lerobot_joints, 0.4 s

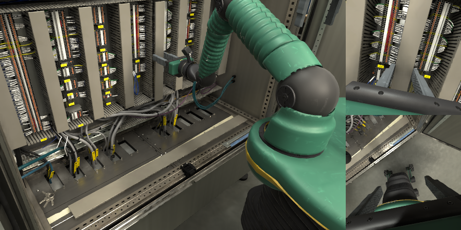R joints -10 -5 7 101 0 84 17, 366 -101 647, 0 0 -100, 0 -100 0, 110. L joints 2 62 5 96 23 -71 -13, 743 278 434, 93 37 0, 37 -93 0, 44. Torso joints 491. Base. Camera -269 598 812, 79 -30 -53, -33 -94 4
{"right_j1.pos": -10.2, "right_j2.pos": -5.1, "right_j3.pos": 6.8, "right_j4.pos": 100.6, "right_j5.pos": 0.5, "right_j6.pos": 84.5, "right_j7.pos": 16.9, "right_grip.pos": 100, "left_j1.pos": 1.9, "left_j2.pos": 61.7, "left_j3.pos": 5.0, "left_j4.pos": 96.3, "left_j5.pos": 23.3, "left_j6.pos": -71.4, "left_j7.pos": -12.7, "left_grip.pos": 40, "t1.pos": 490.8, "forward.pos": 0.0, "left.pos": 0.0, "turn_left.pos": 0.0}

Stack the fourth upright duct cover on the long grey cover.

{"right_j1.pos": -10.2, "right_j2.pos": -5.0, "right_j3.pos": 6.7, "right_j4.pos": 100.5, "right_j5.pos": 0.5, "right_j6.pos": 84.4, "right_j7.pos": 16.8, "right_grip.pos": 100, "left_j1.pos": 0.8, "left_j2.pos": 57.8, "left_j3.pos": 7.5, "left_j4.pos": 109.8, "left_j5.pos": 25.1, "left_j6.pos": -81.5, "left_j7.pos": -11.1, "left_grip.pos": 31, "t1.pos": 490.6, "forward.pos": -0.2, "left.pos": 0.0, "turn_left.pos": 0.0}
